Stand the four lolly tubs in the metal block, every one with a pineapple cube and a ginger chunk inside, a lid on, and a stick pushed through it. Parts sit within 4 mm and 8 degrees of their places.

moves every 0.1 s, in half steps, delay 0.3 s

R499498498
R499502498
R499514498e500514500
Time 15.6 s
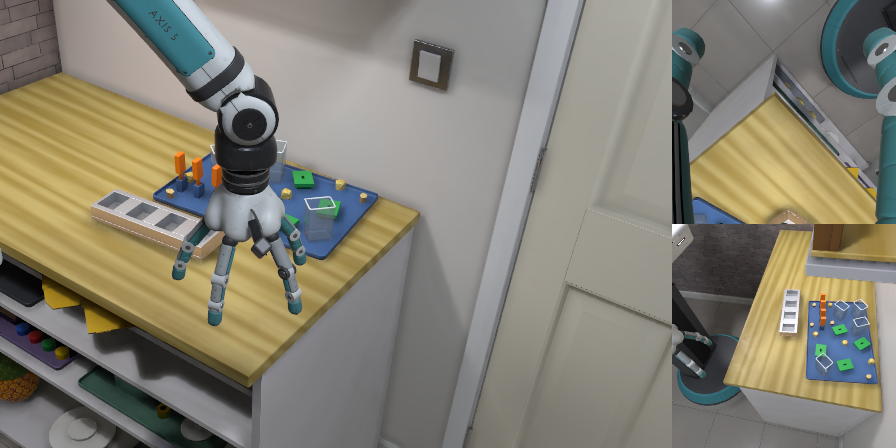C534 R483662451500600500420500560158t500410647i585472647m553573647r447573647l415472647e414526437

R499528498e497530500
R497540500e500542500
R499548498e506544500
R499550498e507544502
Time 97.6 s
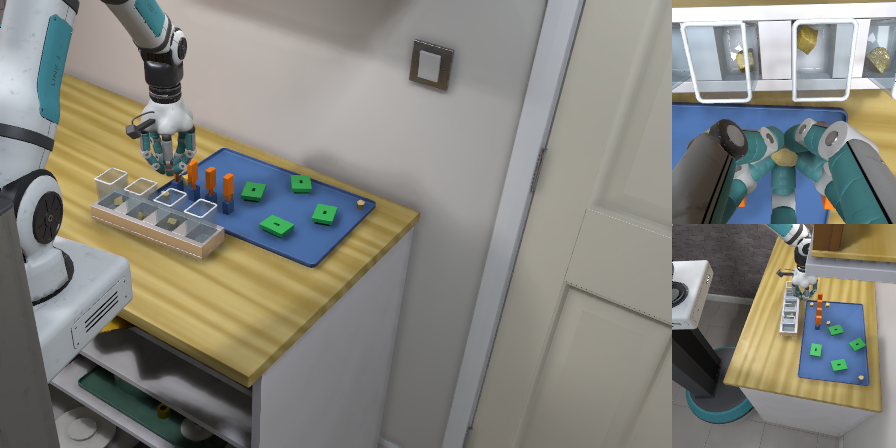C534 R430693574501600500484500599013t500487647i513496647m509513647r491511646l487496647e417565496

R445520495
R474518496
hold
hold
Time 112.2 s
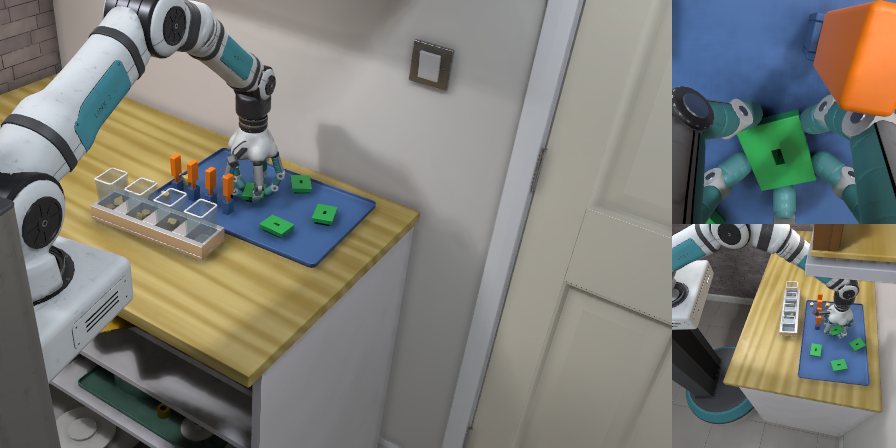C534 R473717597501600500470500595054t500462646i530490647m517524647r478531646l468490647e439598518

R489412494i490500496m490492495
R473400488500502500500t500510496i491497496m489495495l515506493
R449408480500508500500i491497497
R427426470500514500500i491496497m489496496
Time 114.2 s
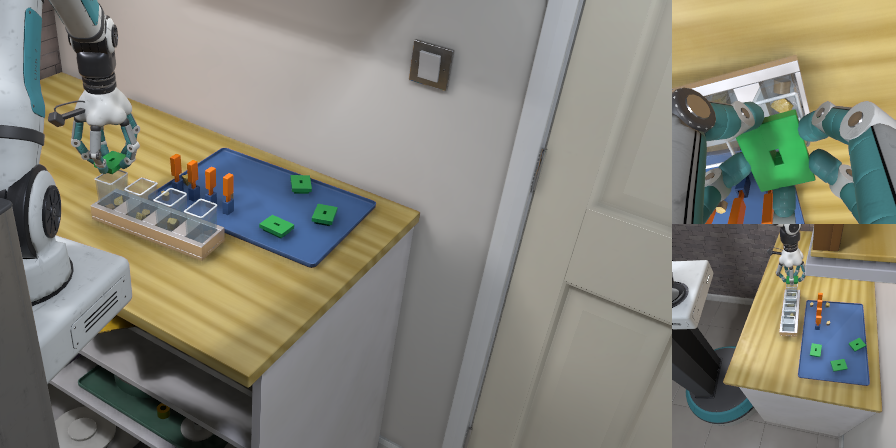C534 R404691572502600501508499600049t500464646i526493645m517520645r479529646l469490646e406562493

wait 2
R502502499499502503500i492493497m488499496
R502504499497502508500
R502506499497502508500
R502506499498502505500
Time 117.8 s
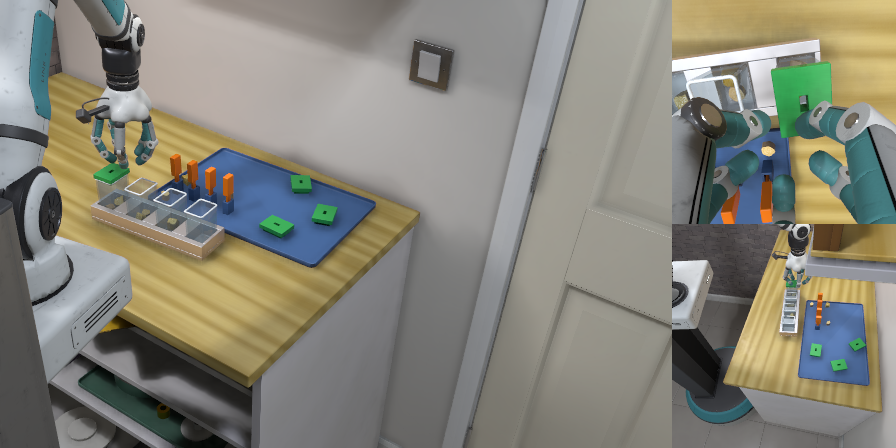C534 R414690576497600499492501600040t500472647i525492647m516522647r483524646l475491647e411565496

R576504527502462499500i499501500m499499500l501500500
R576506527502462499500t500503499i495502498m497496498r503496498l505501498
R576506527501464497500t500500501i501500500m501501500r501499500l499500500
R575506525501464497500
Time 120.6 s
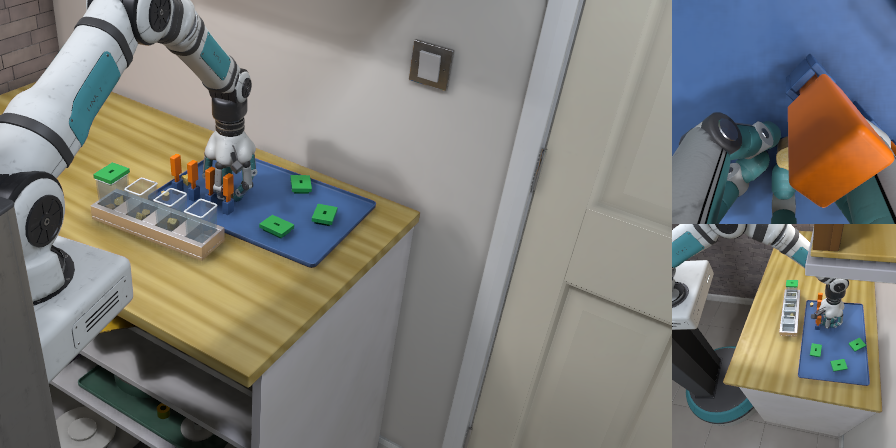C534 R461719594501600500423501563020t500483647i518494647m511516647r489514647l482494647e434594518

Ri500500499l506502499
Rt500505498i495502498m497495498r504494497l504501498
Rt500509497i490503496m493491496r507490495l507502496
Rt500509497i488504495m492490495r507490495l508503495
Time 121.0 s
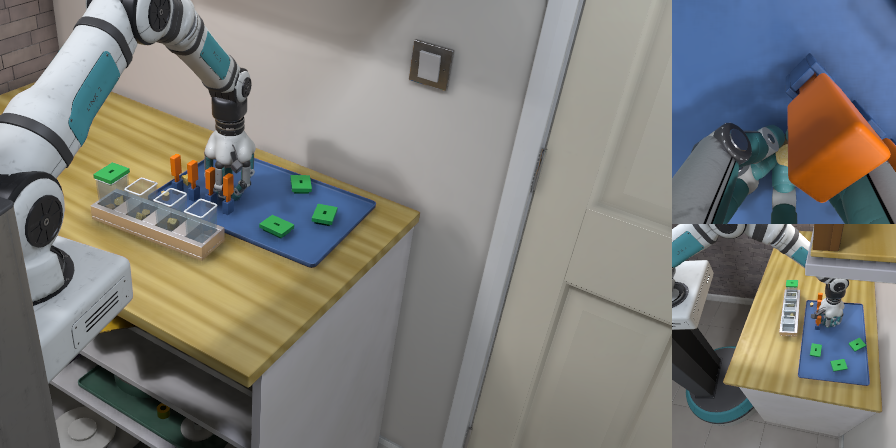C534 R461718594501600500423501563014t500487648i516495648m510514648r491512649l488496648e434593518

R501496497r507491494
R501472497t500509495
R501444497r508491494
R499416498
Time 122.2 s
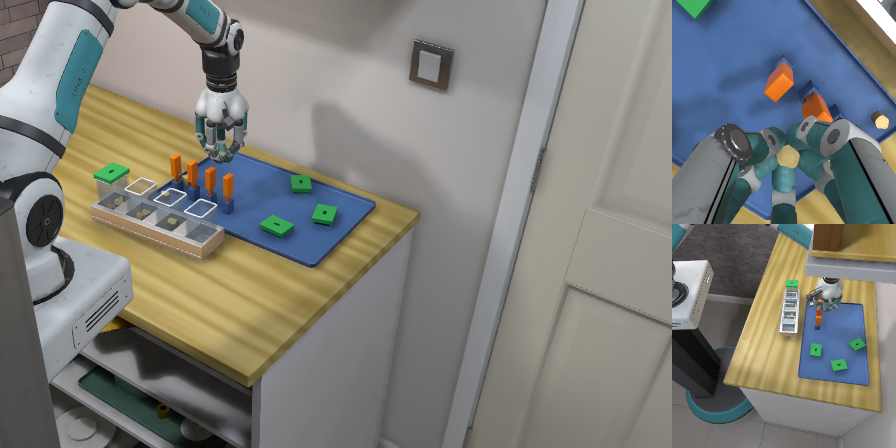C534 R457692588501600500423501563012t500488648i515495648m510513648r492511648l489497647e428575505

R450506415
R459514431
R471522452
R486516474
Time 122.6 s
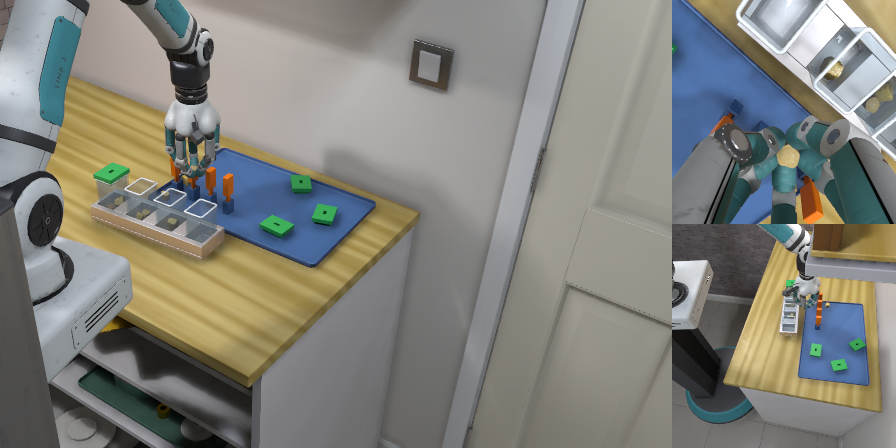C534 R445691569502600501423501564012t500488648i515495648m510513648r492511648l489497647e422564493

hold
hold
hold
hold
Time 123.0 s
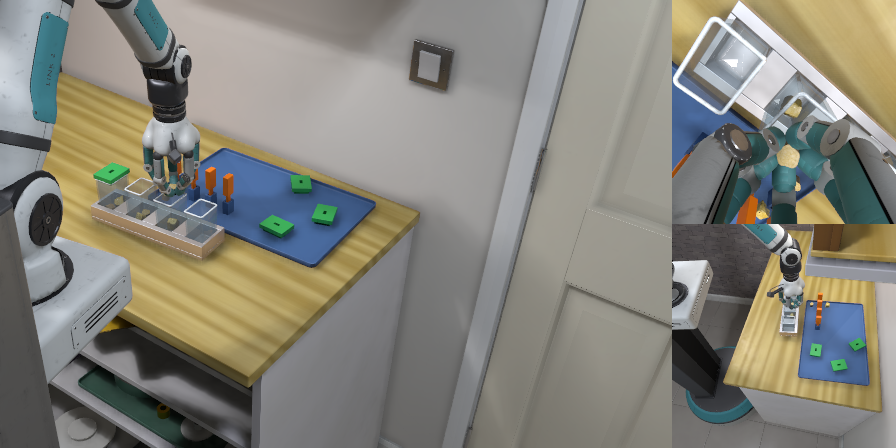C534 R438695559501600500423501563012t500488648i515495648m510513648r492511648l489497647e419561488

R503502497501500502500t500506497i492503496m494493496r507494496l507501496
R504504494499500503500t500502499i497501499m498498499r502498499l502500499
Rt500499500i501500500m500501500r499500500l499500500
hold
R501498497t500499500m500500499r499501500l499500500
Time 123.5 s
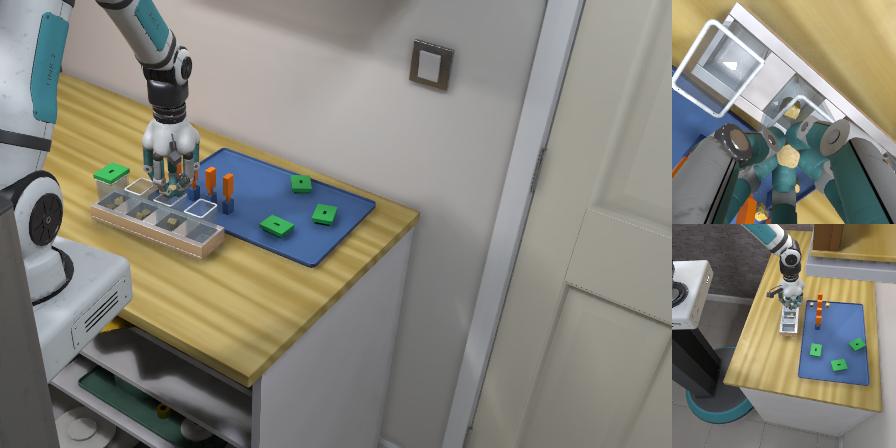C534 R438696558501600500423500563013t500488648i515495648m510513648r492511648l489497647e420561488

R504494498t500499500i501499500m501501500l499500500
R520478504t500496500i503499500m502502500r498503500l497499500
R537466509500502500500t500498499i501499499m501501499r499501499l499499499
R549474511501510502500t500496499i503499499m502502499r498503499l495498499
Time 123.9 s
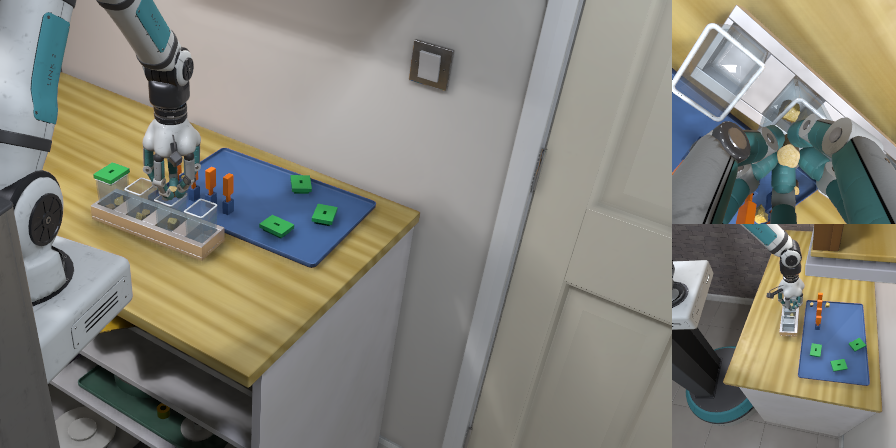C534 R439696558500600499423500563016t500486648i517495648m511515648r491512648l488496648e420561489

R557492513500518500500t500494499i505498499m502504499r497504499l493498499
R575506518500526500500t500492499i508497499m504506499r496506499l490497500
R593512525502530499500t500490500i509497500m505508500r495508500l489497501
R605514527502534499500t500490500i510497500m506509500r494509500l489496501
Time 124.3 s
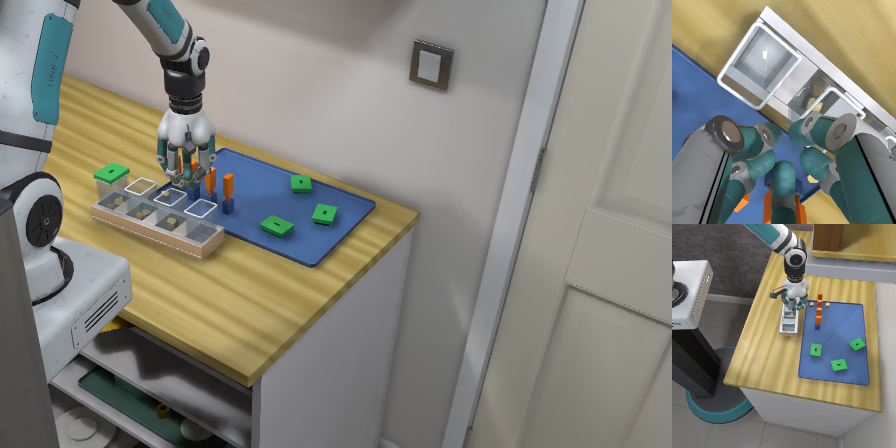C534 R446691560499600500426500567021t500483647i519494647m513516647r489514647l485495647e422560487

R606516528500534500500t500489500i511496500m507510500r493510500l489496500
R606516528500534500500t500489500i511496500m507510500r493510500l489496500
R606516528501536497500t500489500i512496500m507510500r493510500l489496500
R606514528501536497500t500492500i508498500m505506500l491497500
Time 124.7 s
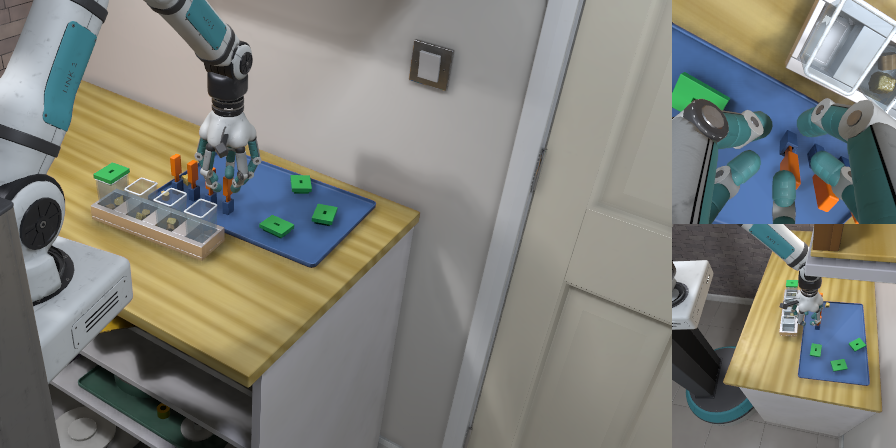C534 R466694566499600500443500582042t500471647i529491647m518525647r484523647l473491647e431566493

R603514527502536499500i504499500m502503500
R588516523502536499500i500501500m500499500
R573516519502534499500i499500500m499499500l499500500
R563518517501524497500
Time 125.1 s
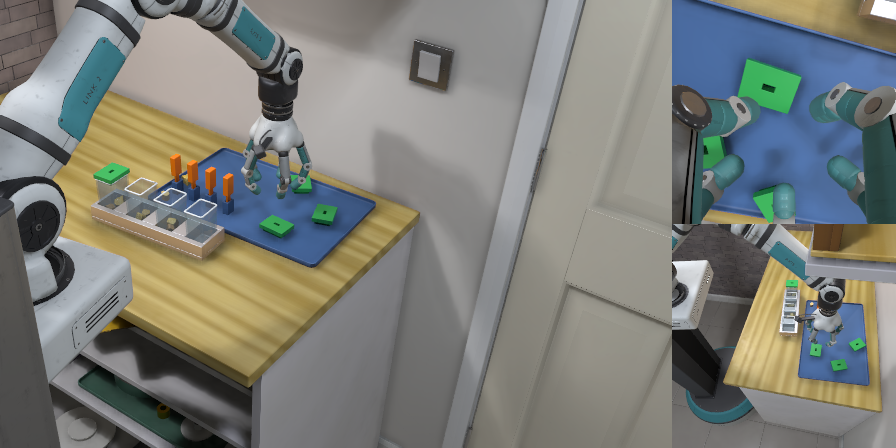C534 R489697573500600500466500594067t500459647i541487647m525535647r476533647l462487647e442577500

R559524514499514498500
R553534515
R545540512
R527526505502500499500
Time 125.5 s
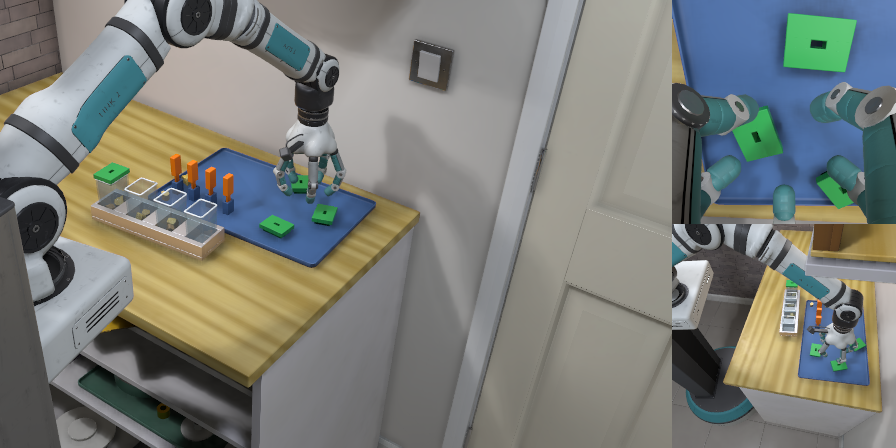C534 R505702577500600500487500599068t500458647i540487647m525534647r476534647l460487647e451588505

hold
hold
R497498497
hold
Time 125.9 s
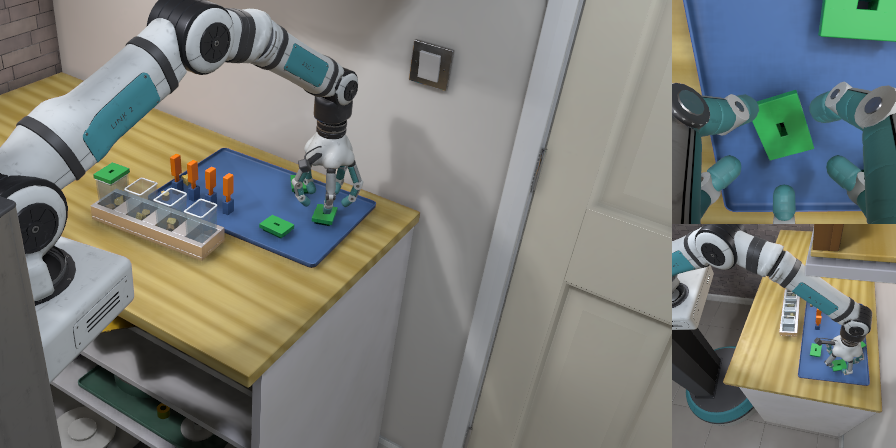C534 R513708580500600500489500599068t500458647i540487647m525534647r476534647l460487647e457598508

hold
R499516498
R497536499t500502500i498501500m499498500r501498500l502501500
R497544499t500505500i495502500m497496500r503495500l505502500
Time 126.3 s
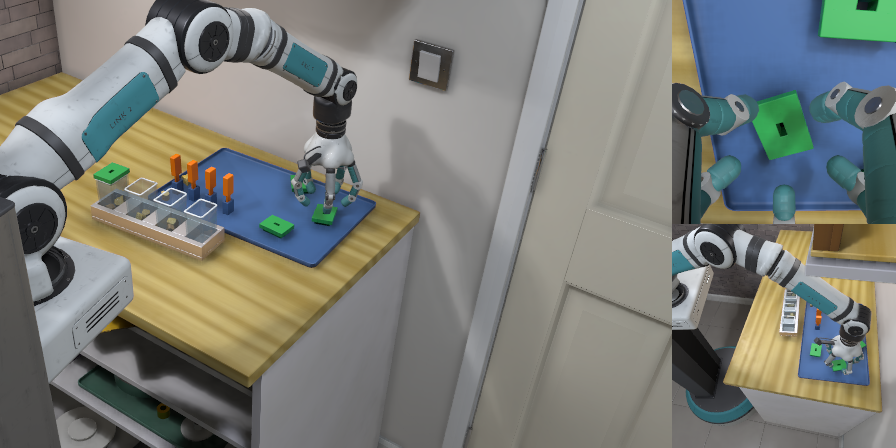C534 R512708580500600500488500599068t500458647i540487647m525534647r476534647l460487647e457598508

R499538498m497496500
R499522498t500505500i495501500m497496500r503495500l505501500
Rt500505500i495501500m497496500r504495500l505501500
Rt500500499i495501500m497496500r501499500l505501500
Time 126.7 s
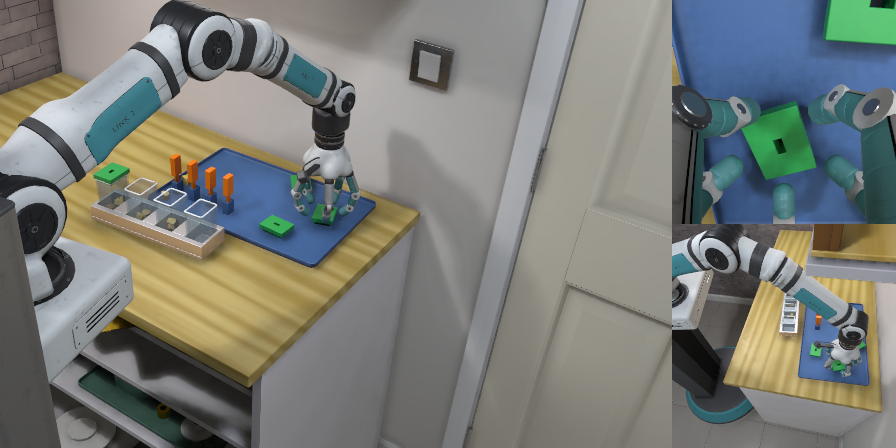C534 R512715580500600500488500599062t500461647i538488647m523532647r477531647l462488647e458601509

Rt500499500i495502500m497496500l505502500
Ri495502500m497496500l505502500
Ri495502500m497495500r500499499l505502500
Rt500502499i499500499m499498499r502497498l502501499
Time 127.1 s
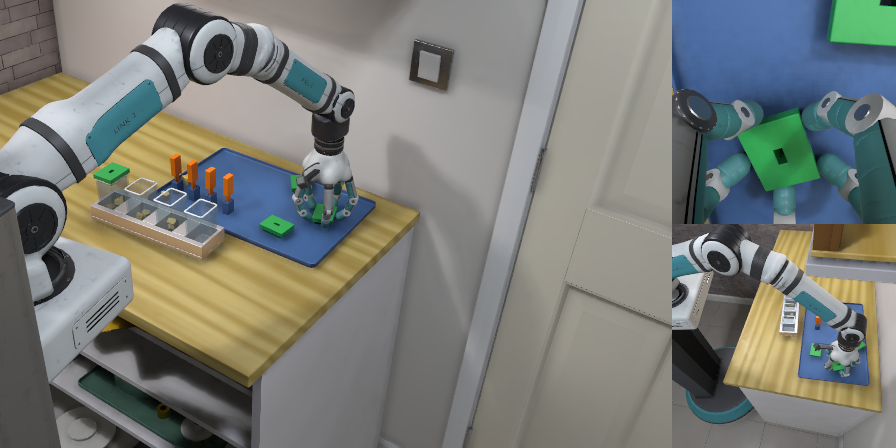C534 R512717580500600500488500599056t500462647i532489647m520527647r479530648l468489647e458603510

Rt500507498i494502497m495494497r506492497l508503497
Rt500510497i488504495m492490494r509487495l514504494
Rt500512496i485505493m490488493r510485494l517505492
R497494497i486503494
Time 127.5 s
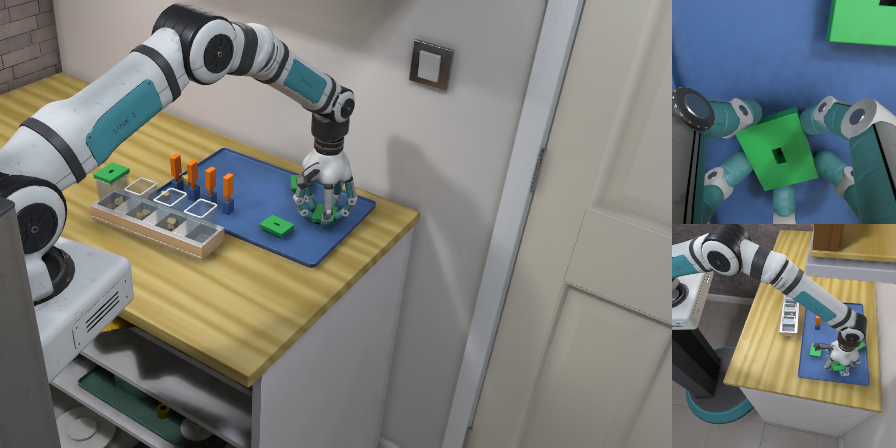C534 R512717580500600500488500599055t500462647i530490647m519525647r479530647l470490647e458603510

R485474496i488500495m490492495l516506493
R468452493i489498496m489494496l515506493
R447434489i489497496m489495496
R432424487
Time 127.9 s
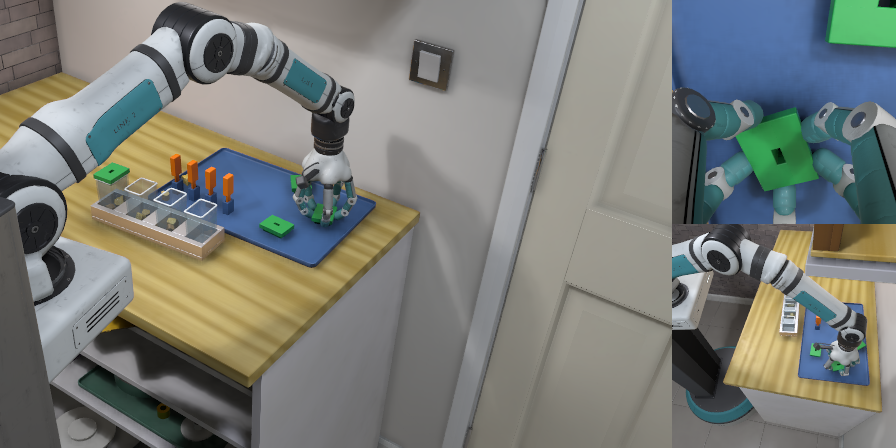C534 R512717580500600500488500599050t500463646i527495645m519520645r480528646l471490647e458603510

R421428486i489496497m488496496
R411440484500502500500
R404454483500508500500
R401464482498512501500t500512496i488495496m487496496r509486494
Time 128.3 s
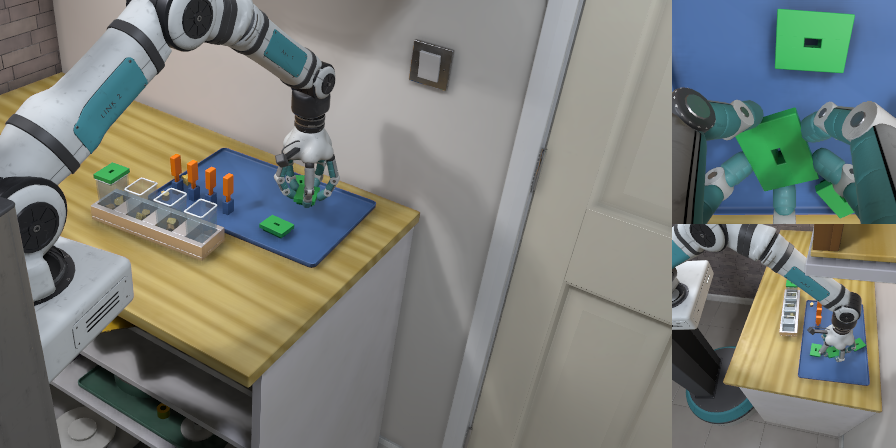C534 R500703578501600501488500599050t500463646i527494645m519520645r480528646l471490647e451589506

R399474481498512501500
R396478480500510500500
R396480480501510502500i488494496m487497496l516506493
R396480480501510502500
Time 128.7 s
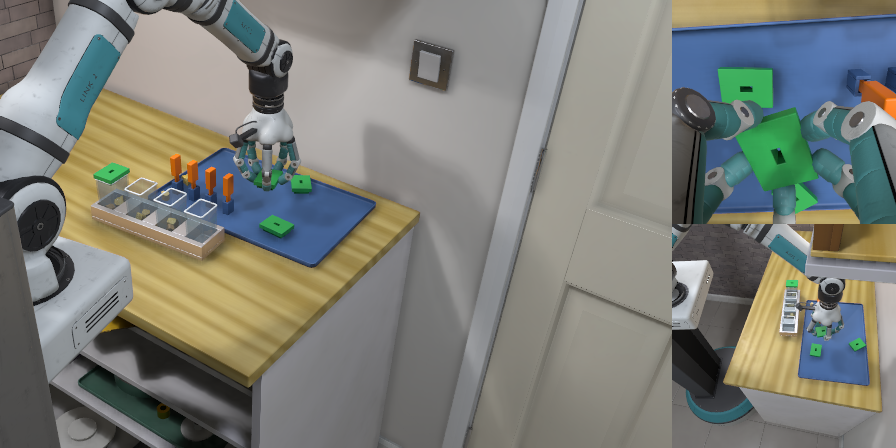C534 R479694574501600500495500600050t500463646i527494645m518521645r480528646l470490647e440575500

R397480482500510500500
R396480480500510500500i489493496m487498496
R396480480501512502500
R399482481501512502500
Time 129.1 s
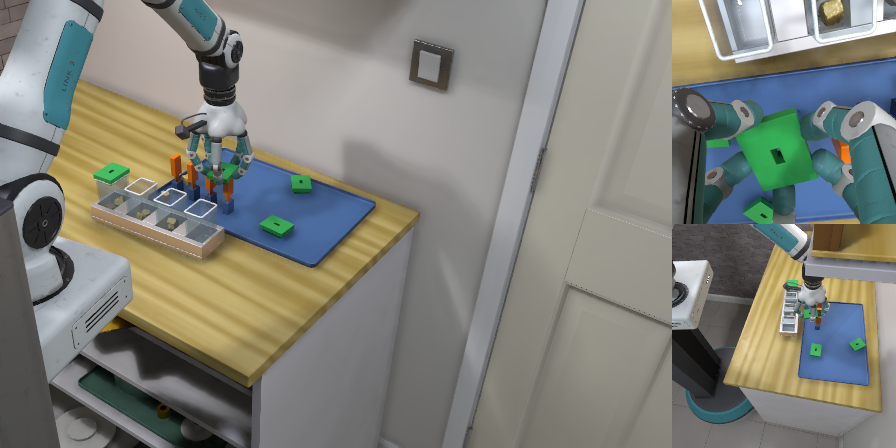C534 R457690570501600501502499600050t500463646i527493645m518521646r480528646l470490647e428566495

R403492481501510502500
R410504482500508500500
R430520486
R449530490
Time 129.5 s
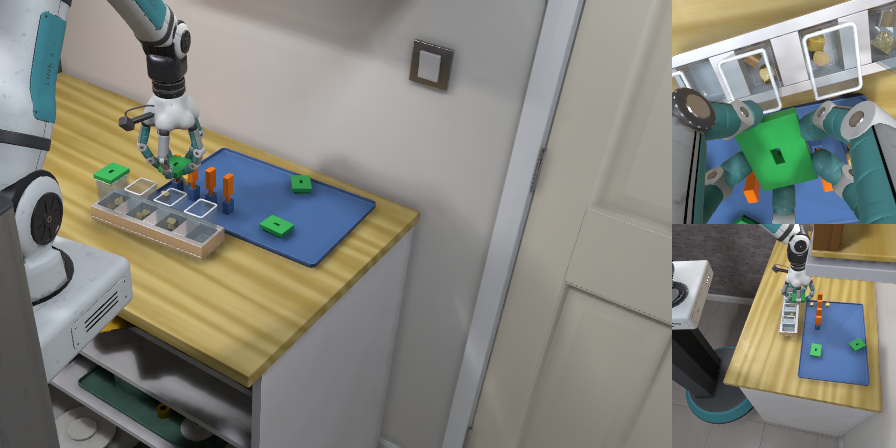C534 R435687567502600501511499599050t500463646i527493645m518521646r480528646l470490647e418561489

R474522492499500503500
hold
R501498497
hold
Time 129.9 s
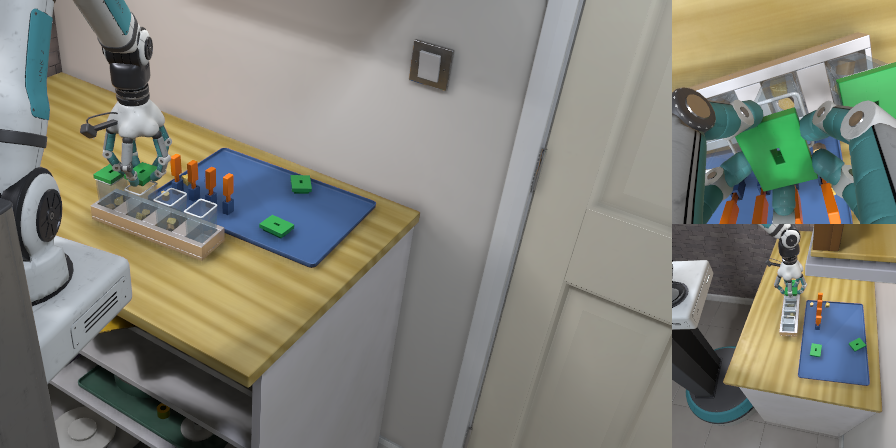C534 R420691564502600501513499599050t500463646i527493645m518521646r480528646l470490647e413560488

R501500497t500513495m487499496r510485493l517506492
R502506499
R502512499498502501500
R502510499
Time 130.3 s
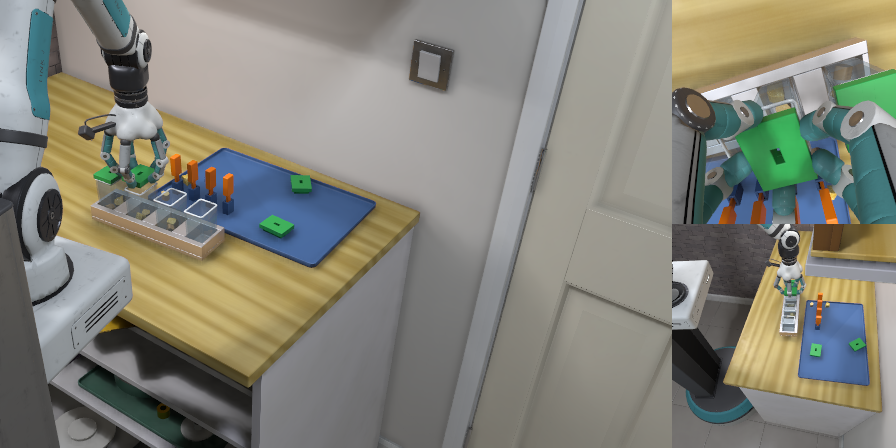C534 R420692564501600501513499599050t500463646i527493645m518521646r480528646l470490647e412560489

R502508499
R501506497
R501508497
R501512497
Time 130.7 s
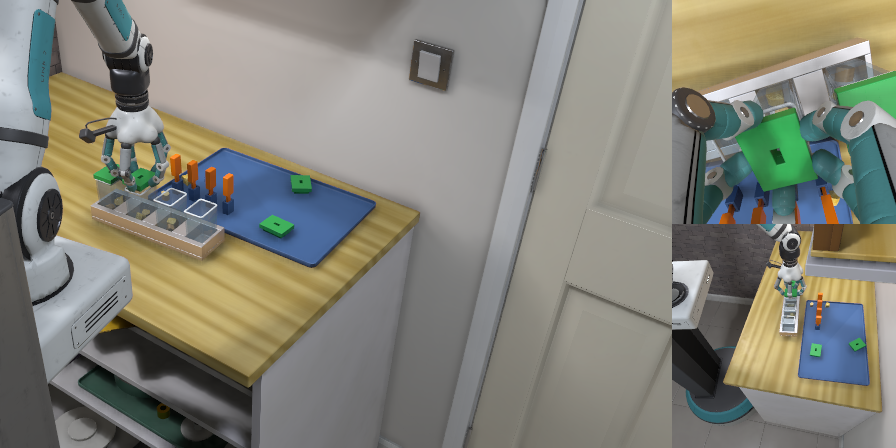C534 R420694565501600500514500599050t500463646i527493645m518521645r480528646l470490647e413561491

R503516497
R503518497
R503516497t500512496i490493497m487499497r509485493
R503514497
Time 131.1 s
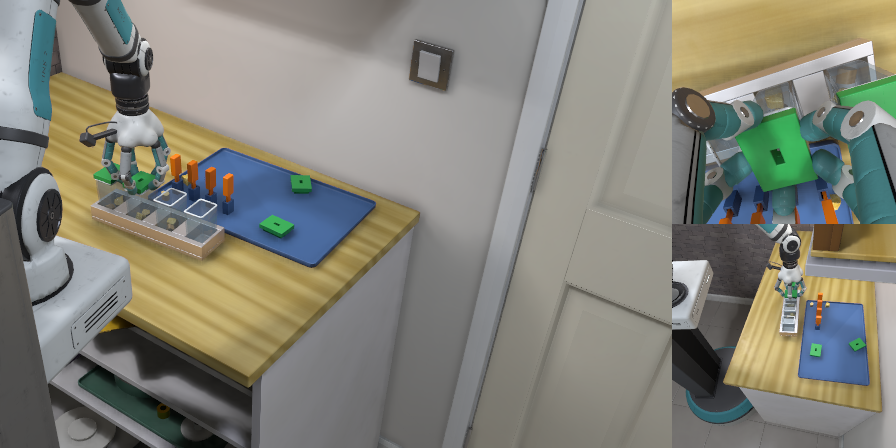C534 R420696565501600500514500599050t500463646i527493645m518521645r480528646l470490647e413562492

hold
Rt500511496i488502495m491491494r510487494l516506493
hold
Rt500509497i491502496m493493496r507490496l512504495
R501506497t500503499i497500499m497499499r502496499l504501499
R501498497t500499500i500499500m499501501r499500500l500500501
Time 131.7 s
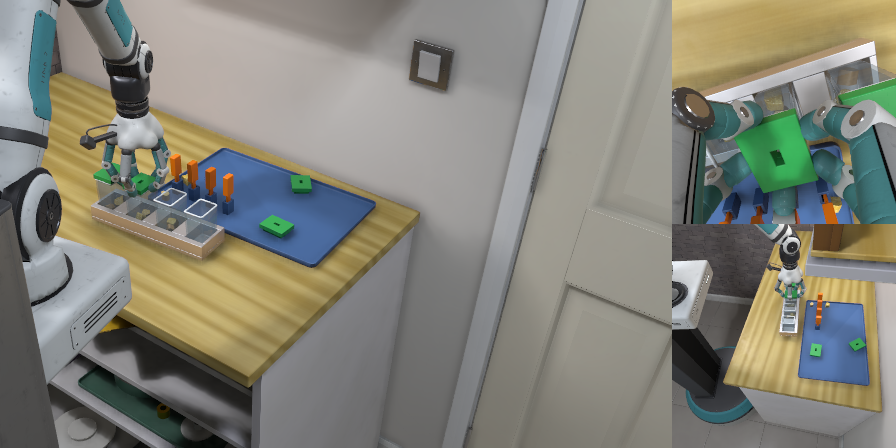C534 R420697565501600500514500599050t500463646i527493645m518520645r480528646l471490646e413563493

R503498497i501498501m500502501r499500500l499500500
R503498497r499500500
R503496497t500499500i501498500m500502500r499500500l500500499
R502492495t500497500i503498500m501504500r498502500l498499500
R502486495t500494500i509496500m504509500r496505500l493498500
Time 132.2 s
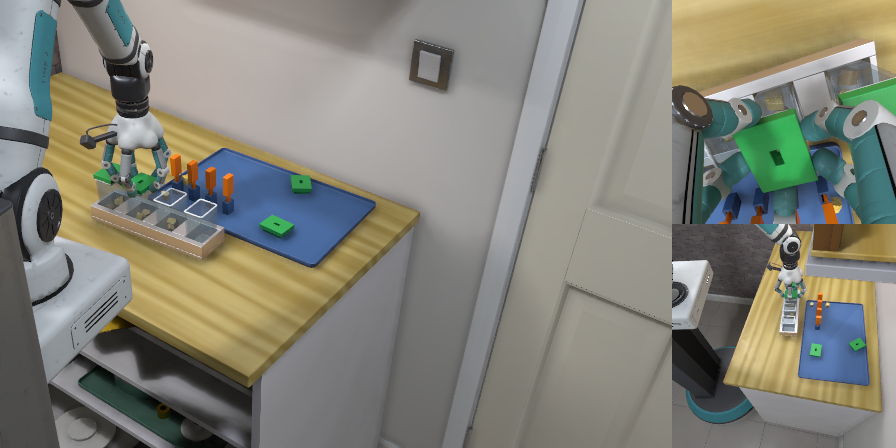C534 R420697565501600500514500599053t500461646i528494645m520521646r480529646l469489647e413563493

R502480495i511495501m505510501l491498500
R503476497t500498500i508496501m504508501r498503500l493498500
R505476497t500501500m502505501r499501500l497499500
R516474506t500503500
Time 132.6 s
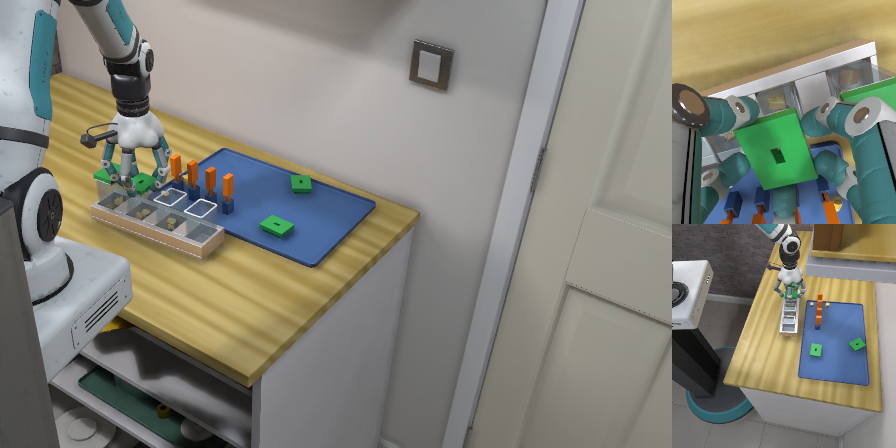C534 R420696564501600500514500599059t500458646i531491645m521525646r478531646l466489646e413562492

R531476514500498500500i501499500
R549486526501492502500
R564498534501484502500
R577506544500480500500
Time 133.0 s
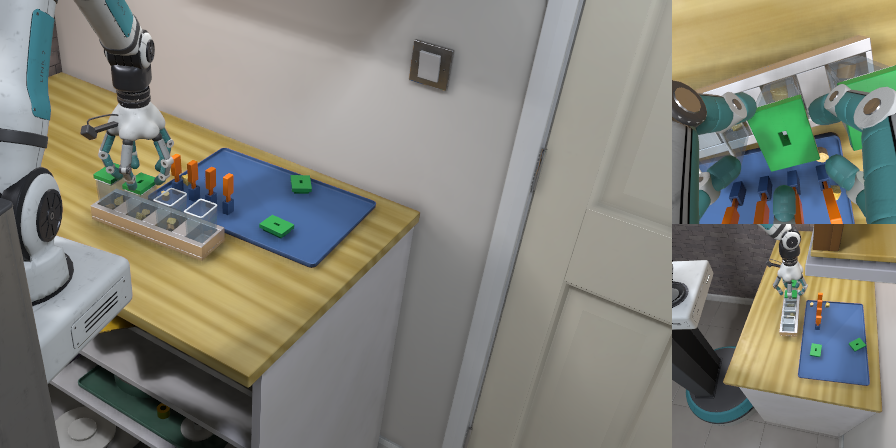C534 R422691565501600500514500599068t500456646i539488646m524533647r476534646l460487647e413560489

R586508548500480500500
R591508550500480500500
R592506548500480500500
R591506549502478499500
